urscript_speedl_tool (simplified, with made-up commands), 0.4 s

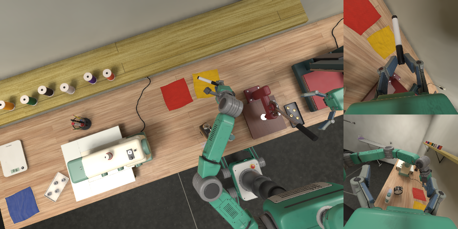R 513 729 82, -89 8 -44, -45 -5 89, 116. L 219 946 242, -4 80 60, 10 -60 80, 17. Base. Camera 1241, -1 99 10, 100 1 0

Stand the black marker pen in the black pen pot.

right: speedl(in_tool([0.035, -0.004, 0.008, 0.00, 0.00, 0.00]), a=5)
right: rq_move(0)
left: speedl(in_tool([0.006, 0.041, -0.019, -0.03, -0.12, -0.08]), a=5)
left: rq_move(255)
set_base([0.000, 0.000, 0.000])
